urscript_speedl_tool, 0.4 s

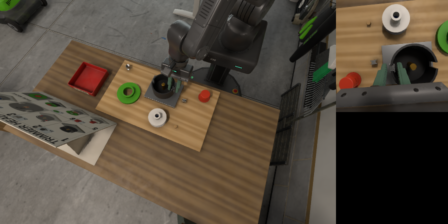R 3 597 327, -12 95 -28, -92 0 39, 23. Camera 676, -3 94 35, 100 3 0

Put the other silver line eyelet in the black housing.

speedl(in_tool([0.028, 0.001, -0.082, -0.09, -0.01, 0.28]), a=5)
rq_move(189)
